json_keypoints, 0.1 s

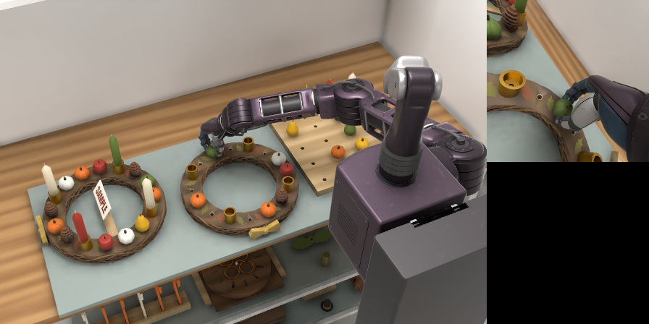R 583 143 925, 1 0 -100, 94 34 1, 29, tips 12 18 104, 20 60 105, 5 60 105, -8 36 47, -18 35 43. Base. Camera -514 516 2074, 64 -27 -72, -40 -92 -1
{"arm": {"points": [582.5, 143.2, 1045.2, 560.2, 135.0, 925.0, 606.3, 151.8, 925.3], "thumb": [12.3, 18.1, 104.4], "index": [19.9, 59.8, 105.4], "middle": [5.0, 60.0, 105.3], "ring": [-8.4, 35.9, 46.9], "little": [-18.4, 34.7, 42.6]}, "base": [0.0, 0.0, 0.000]}

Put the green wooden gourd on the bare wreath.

{"arm": {"points": [582.3, 143.2, 1045.1, 560.9, 135.3, 924.9, 605.6, 151.6, 925.3], "thumb": [12.8, 17.0, 104.5], "index": [19.9, 60.3, 105.4], "middle": [5.0, 60.5, 105.3], "ring": [-8.4, 36.0, 46.6], "little": [-17.8, 34.0, 43.3]}, "base": [0.0, 0.1, 0.000]}
